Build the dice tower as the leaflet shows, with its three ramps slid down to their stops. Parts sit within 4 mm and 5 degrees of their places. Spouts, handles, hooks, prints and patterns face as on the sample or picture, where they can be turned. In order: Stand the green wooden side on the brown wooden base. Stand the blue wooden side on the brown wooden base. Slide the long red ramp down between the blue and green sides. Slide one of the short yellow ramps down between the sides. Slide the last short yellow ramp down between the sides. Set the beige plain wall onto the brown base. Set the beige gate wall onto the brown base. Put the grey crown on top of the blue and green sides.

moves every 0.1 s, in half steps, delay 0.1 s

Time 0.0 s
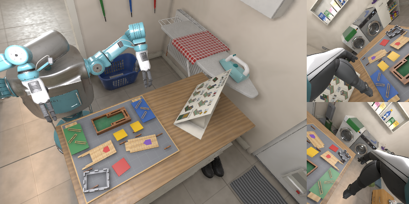C552 R407655352500600500549500413096t515488623i521606624m504606625e331624342 L500655408500600500451500587096t515512623i521394624m504394625e484647489

hold
R498494501 L498494501
R499482503e509498491 L499482503e496482504
R498466505e516490487 L497468504e493464508
R498454505e514480493 L497454504497500499500e491448509
R499446503497500499500e511474499 L499446503e487440506
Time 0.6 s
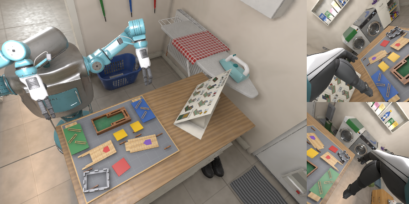C552 R407649353500600500549500413096t515488623i521606624m504606625e333623341 L499650409500600500451500587096t515512623i521394624m504394625e483643490

R500450500e508470503 L500448500e488442504
R499458498500500500500e504470503 L500456500e491448504
R499460498e502470504 L500458500e493450504
R502460499e503468505 L500460500e493450504
R502460499e503468505 L502462499e495450503
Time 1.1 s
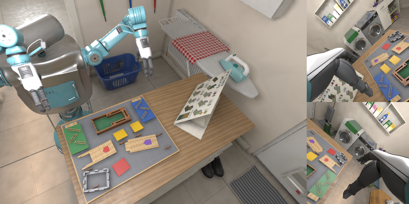C552 R407636353500600499549499413096t515488623i521606624m504606625e334615342 L499637409500600499451501587096t515512623i521394624m504394625e481628492

R501460497e502468504 L502462499e495450503
R501460497e502468504 L501460497e496450500
R501466497e501472502 L501466497502500499500e498454501
R503480496e501480497 L503478496e501464502
R503494496503500501500e504494496 L503494496
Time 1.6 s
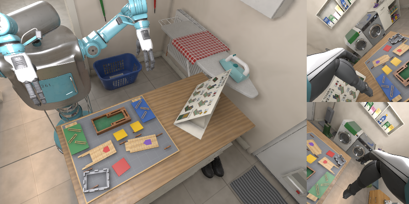C552 R407626352500600499549499413096t515488623i521606624m504606625e335607343 L499627408500600500451500587096t515512623i521394624m504394625e479615492

hold
R500500500500500500500
hold
R499498503
B500502500
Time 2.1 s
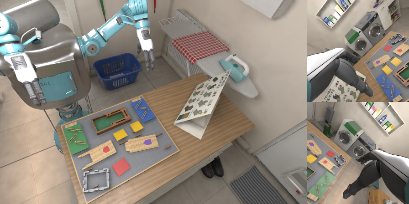C552 R407626352500600500549500413096t515488623i521606624m504606625e335606342 L500627408500600500451500587096t515512623i521394624m504394625e480613493

B499510501
B497524502
B496539503
L508502507499500503500 B495550504
B495555505
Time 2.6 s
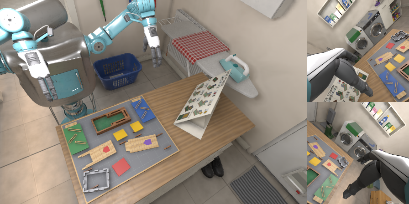C552 R418626360500600500550500413096t515488623i521606624m504606625e344606348 L510627416501600500450500587096t515512623i521394624m504394625e487613499

B494556505
B495552505
B496543504
B497531503
B498516501
